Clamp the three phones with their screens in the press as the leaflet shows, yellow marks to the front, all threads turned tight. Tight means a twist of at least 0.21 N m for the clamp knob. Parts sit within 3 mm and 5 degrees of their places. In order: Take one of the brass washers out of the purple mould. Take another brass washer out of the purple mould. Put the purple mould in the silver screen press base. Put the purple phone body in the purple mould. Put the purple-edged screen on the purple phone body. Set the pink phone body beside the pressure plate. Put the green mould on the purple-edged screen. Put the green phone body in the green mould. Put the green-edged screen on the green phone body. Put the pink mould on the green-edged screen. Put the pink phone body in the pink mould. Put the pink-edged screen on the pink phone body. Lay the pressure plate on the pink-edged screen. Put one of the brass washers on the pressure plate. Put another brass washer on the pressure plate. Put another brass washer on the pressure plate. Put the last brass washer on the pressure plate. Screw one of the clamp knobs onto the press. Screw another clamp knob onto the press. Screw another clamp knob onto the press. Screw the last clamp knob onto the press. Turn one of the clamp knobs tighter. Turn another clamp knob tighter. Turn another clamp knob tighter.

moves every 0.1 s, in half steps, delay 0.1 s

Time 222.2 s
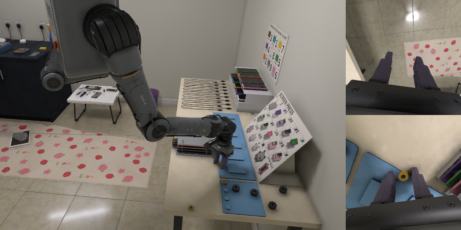C531 R561705480500600500438500578034e486623438 L446662565502600500407502537044e368618523

R500450500
R500438500
R500442500
R500466500
R500490500
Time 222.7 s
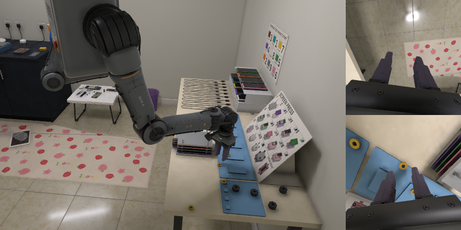C531 R561691480500600500438500578034e484624436 L446662565502600499407502537044e368618522

hold
hold
R500524500
R500548500
R500554500
R500546502
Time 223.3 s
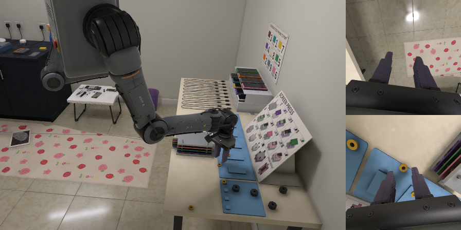C531 R561697480500600499438500578034e484624437 L446662565502600500407502537044e368618523

R500534500
R500522500
R500510500
hold
R500500500
